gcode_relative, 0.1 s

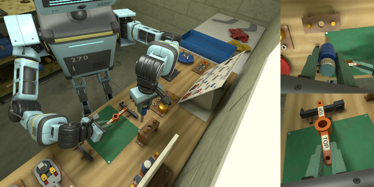R 502 -22 64, -31 72 -62, 91 40 1, 14. L 577 124 216, 0 0 -100, 9 -100 0, 30. Base. Camera 871 -70 701, -57 33 -75, 43 90 7

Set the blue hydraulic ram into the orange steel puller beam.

T1 G91 G1 X0.0 Y0.0 Z0.0 A0.0 B0.0 C0.0 S0.3
T2 G91 G1 X-9.8 Y-8.9 Z-0.7 A0.1 B-0.1 C8.7 S0.0
